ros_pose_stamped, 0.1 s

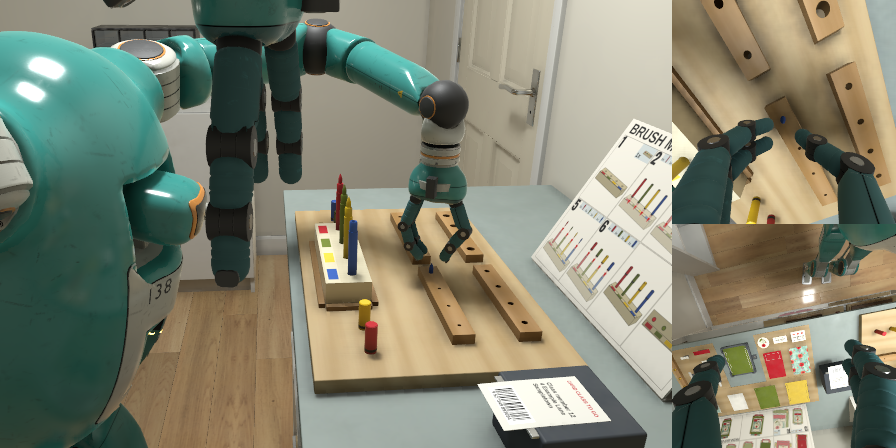R 321 -354 374, 0 0 -100, 0 100 0, 126, tips 0 -75 146, 12 74 147, -12 74 147. L 502 236 80, 0 0 -100, 93 -38 0, 23, tips 0 21 145, 12 -19 147, -12 -20 147. Base. Camera 378 -688 493, -3 93 -37, 100 4 1
right_pose: {position: {x: 0.3208, y: -0.3543, z: 0.3736}, orientation: {x: 0.001, y: 1.000, z: 0.001, w: 0.000}}
right_gripper: {position: 0.1261}
right_thumb: {thumb_x: 0.0000, thumb_y: -0.0749, thumb_z: 0.1456}
right_index: {index_x: 0.0115, index_y: 0.0736, index_z: 0.1467}
right_middle: {middle_x: -0.0115, middle_y: 0.0736, middle_z: 0.1467}
left_pose: {position: {x: 0.5019, y: 0.2360, z: 0.0804}, orientation: {x: 0.830, y: 0.558, z: 0.000, w: 0.002}}
left_gripper: {position: 0.0230}
left_thumb: {thumb_x: 0.0000, thumb_y: 0.0206, thumb_z: 0.1455}
left_index: {index_x: 0.0115, index_y: -0.0195, index_z: 0.1471}
left_middle: {middle_x: -0.0115, middle_y: -0.0196, middle_z: 0.1468}
base: {forward: 0.0000, left: 0.0000, turn_left: 0.000}

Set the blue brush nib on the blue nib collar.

right_pose: {position: {x: 0.3211, y: -0.3543, z: 0.3732}, orientation: {x: 0.001, y: 1.000, z: 0.001, w: 0.000}}
left_pose: {position: {x: 0.5010, y: 0.2365, z: 0.0644}, orientation: {x: 0.830, y: 0.558, z: 0.000, w: 0.002}}
left_gripper: {position: 0.0130}
left_thumb: {thumb_x: 0.0000, thumb_y: 0.0162, thumb_z: 0.1454}
left_index: {index_x: 0.0115, index_y: -0.0141, index_z: 0.1471}
left_middle: {middle_x: -0.0115, middle_y: -0.0142, middle_z: 0.1468}
base: {forward: -0.0002, left: 0.0001, turn_left: 0.000}
